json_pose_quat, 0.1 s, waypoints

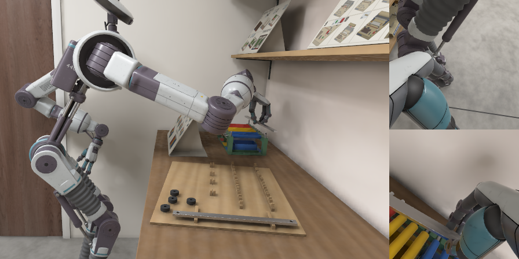R 866 -164 985, 3 0 -100, 98 -20 3, 14, tips 22 40 153, 34 74 155, 9 75 154. L -4 355 619, -53 33 -78, -1 92 40, 119, tips 21 14 152, 30 -130 154, 6 -130 154. Base. Camera -115 -1417 1280, 42 88 -23, 91 -42 6
{"right": {"position": [0.866, -0.164, 0.985], "rotation": [0.008, 0.775, 0.632, 0.013], "gripper": 0.014, "thumb": [0.022, 0.040, 0.153], "index": [0.034, 0.074, 0.155], "middle": [0.009, 0.075, 0.154]}, "left": {"position": [-0.004, 0.355, 0.619], "rotation": [0.268, 0.061, -0.942, -0.193], "gripper": 0.119, "thumb": [0.021, 0.014, 0.152], "index": [0.030, -0.130, 0.154], "middle": [0.006, -0.130, 0.154]}, "base": [0.000, 0.000, 0.000]}

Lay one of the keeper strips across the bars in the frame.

{"right": {"position": [0.906, -0.101, 0.981], "rotation": [0.014, 0.810, 0.586, 0.010], "gripper": 0.000, "thumb": [0.025, 0.068, 0.142], "index": [0.031, 0.060, 0.149], "middle": [0.008, 0.062, 0.148]}, "left": {"rotation": [0.268, 0.061, -0.942, -0.192]}}
